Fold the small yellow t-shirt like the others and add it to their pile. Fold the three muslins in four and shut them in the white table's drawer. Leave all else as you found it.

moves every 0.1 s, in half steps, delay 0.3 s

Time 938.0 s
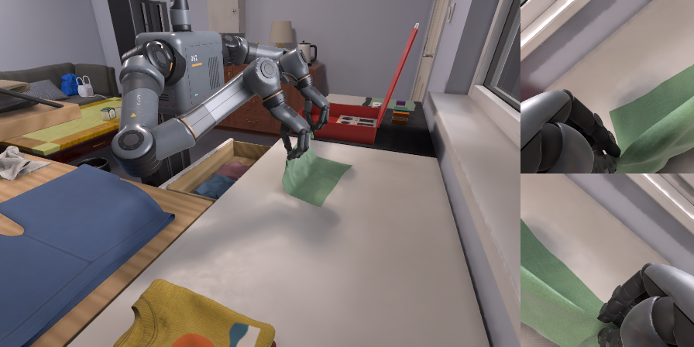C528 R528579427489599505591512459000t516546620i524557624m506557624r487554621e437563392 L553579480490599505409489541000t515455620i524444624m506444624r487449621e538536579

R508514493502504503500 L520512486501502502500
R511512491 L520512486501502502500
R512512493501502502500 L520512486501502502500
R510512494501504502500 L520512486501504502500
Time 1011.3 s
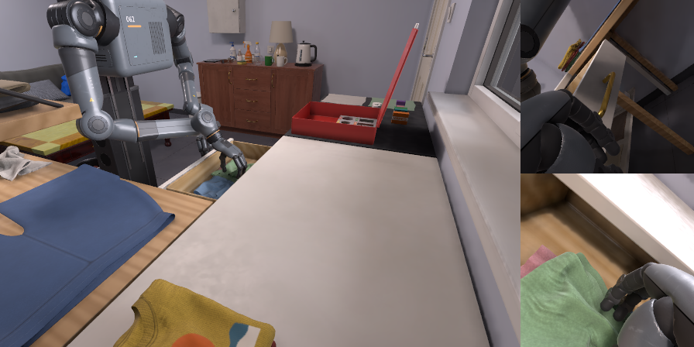C528 R480626490498600501592502460057t517510623i527584624m506584624r484584621e379568456 L447630535523592469503531595010t516467624i525440625m506439625r486439621e407540637

R500452481498496497500
R502450464498492497500e493488462
R504448456498488497500
R504446456500488496500
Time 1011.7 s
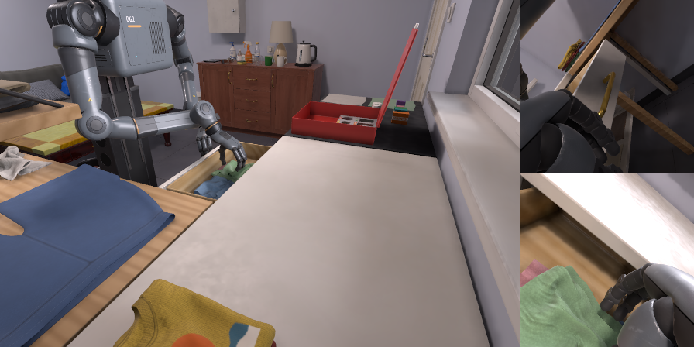C528 R479616490500600500592500460057t517510623i527584624m506584624r484584621e377567454 L447630535523592469503531595010t516467624i525440625m506439625r486439621e407540637

R504446456500488496500
R504446456498488497500
R504448456498490497500
R503450454498490497500
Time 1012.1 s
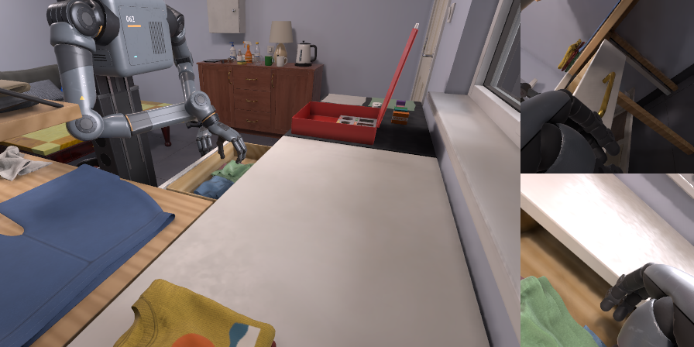C528 R480604480503600499595497468057t517510623i527584624m506584624r484584621e375564445 L447630535523592469503531595010t516467624i525440625m506439625r486439621e407540637

R508460444500488496500
R513472436500488496500t500499500m500501500r500501500
R514478431500488496500
R516480430500486496500i500501500
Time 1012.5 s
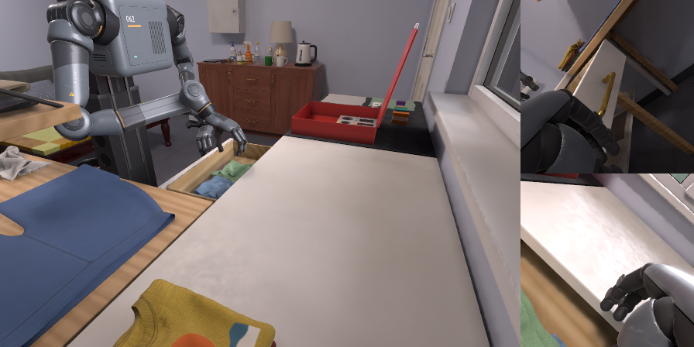C528 R481593470506600498597493477057t517510623i527584624m506584624r484584621e373560436 L447630535523592469503531595010t516467624i525440625m506439625r486439621e407540637

R516478430500486496500e491460450
R514478431500488496500t500499500m500501500r500501500
R514478431500488496500
R514478431499486494500t500499500i500501500m500501500r500501500
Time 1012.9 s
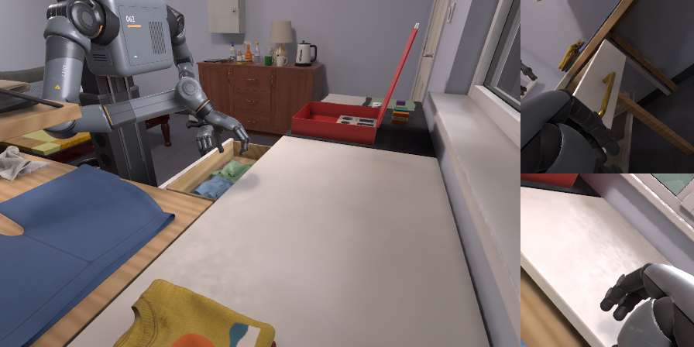C528 R484588455510600499599490487058t516509623i527584624m506584624r484585621e371552426 L447630535523592469503531595010t516467624i525440625m506439625r486439621e407540637

R514480431499486494500
R514480431500488496500t500499500i500501500m500501500r500501500
R514480431500488496500
R515480435500488496500
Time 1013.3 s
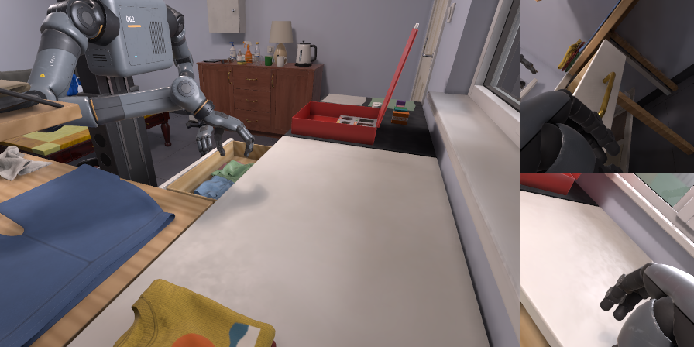C528 R488583440514599500599486498060t516508623i527585624m506585624r484585621e369543418 L447630535523592469503531595010t516467624i525440625m506439625r486439621e407540637

R509488460
R503494486500498500500
hold
hold
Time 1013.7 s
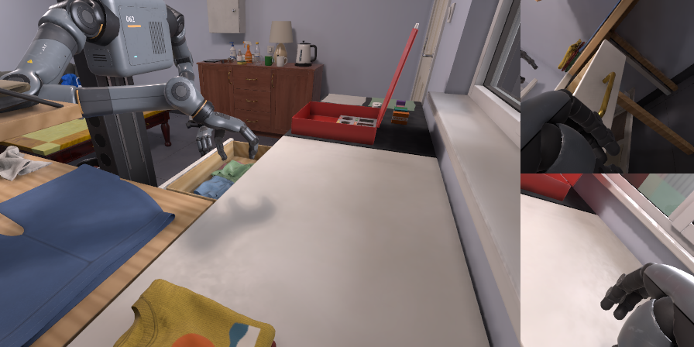C528 R491578426517599501598483507061t516508623i527585624m506586624r484586621e370535412 L447630535523592469503531595010t516467624i525440625m506439625r486439621e407540637

hold
hold
R498502501
hold
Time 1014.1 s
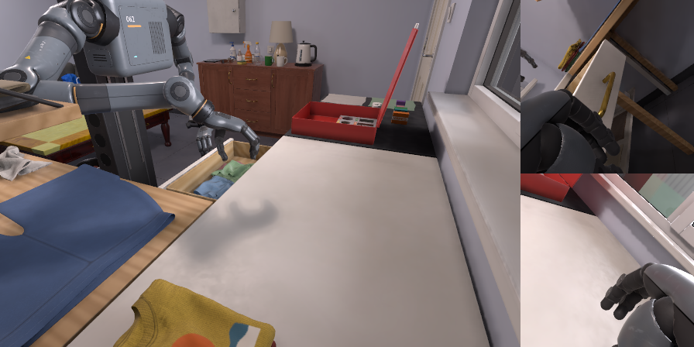C528 R491578426517599501598483507061t516508623i527585624m506586624r484586621e370534412 L447630535523592469503531595010t516467624i525440625m506439625r486439621e407540637

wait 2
L505500497
L510500497
L511500496
L513500494
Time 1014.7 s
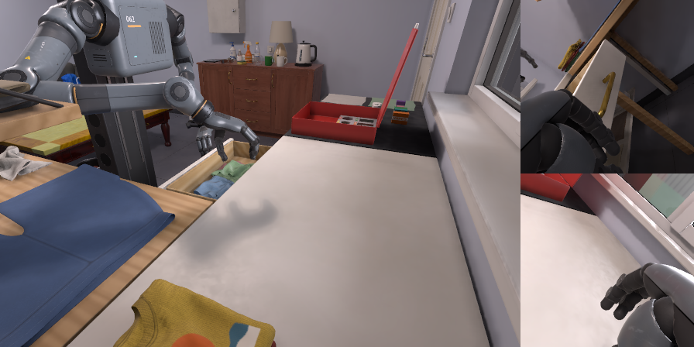C528 R491578426517599501598483507061t516508623i527585624m506586624r484586621e370535412 L447630535523592469503531595010t516467624i525440625m506439625r486439621e408540637

L513500494
L511500496
L511500496
L513500494
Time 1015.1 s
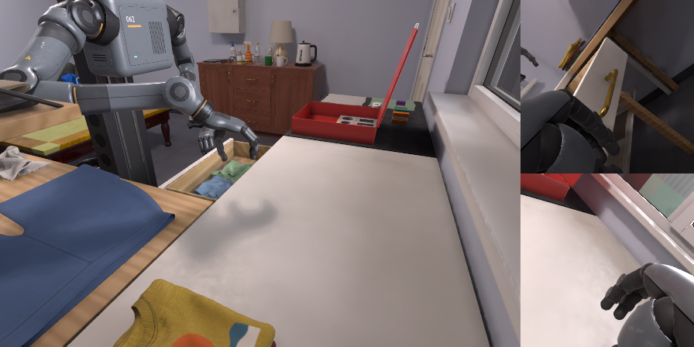C528 R491578426517599501598483507061t516508623i527585624m506586624r484586621e370535412 L450630534523592469503531595010t516467624i525440625m506439625r486439621e410541636

L513500494499498498500
L520500495
L530502491497496499500
L538502489495494499500
